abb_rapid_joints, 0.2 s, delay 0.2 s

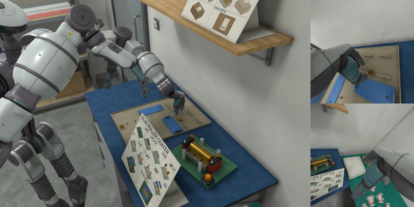R joints 105 38 -60 109 70 -106 61, 636 -105 645, 0 0 -100, 100 0 0, 119, tips 21 -14 152, 30 130 154, 6 130 155. L joints 78 69 -96 99 45 -85 125, 591 566 90, 1 -1 -100, -11 -99 1, 35, tips 22 -30 153, 30 -85 154, 6 -86 154. Torso joints 560. Base. Camera 1058 -808 1118, -34 76 -56, 92 38 -6
T_ROB_R: MoveAbsJ [105.1,38.4,-59.5,108.6,70.4,-106.3,61.2], vmax, fine, tool0;
T_ROB_R: g_MoveTo 119.0;
T_ROB_R: Set_thumb [21.3,-13.6,151.9];
T_ROB_R: Set_index [29.9,129.6,153.6];
T_ROB_R: Set_middle [5.7,130.2,154.5];
T_ROB_L: MoveAbsJ [77.7,69.1,-95.6,99.4,45.2,-85.4,125.0], vmax, fine, tool0;
T_ROB_L: g_MoveTo 34.7;
T_ROB_L: Set_thumb [21.6,-30.3,153.4];
T_ROB_L: Set_index [30.0,-85.2,154.4];
T_ROB_L: Set_middle [5.5,-85.7,154.2];
Set_torso [560.3];
Set_base [0.0,0.0,0.0];

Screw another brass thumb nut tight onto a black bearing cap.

T_ROB_L: MoveAbsJ [76.5,68.6,-95.7,98.4,44.8,-84.5,125.7], vmax, fine, tool0;
T_ROB_L: Set_thumb [21.3,-30.1,153.5];
T_ROB_L: Set_middle [5.3,-85.8,154.9];
Set_base [-0.1,0.1,0.0];
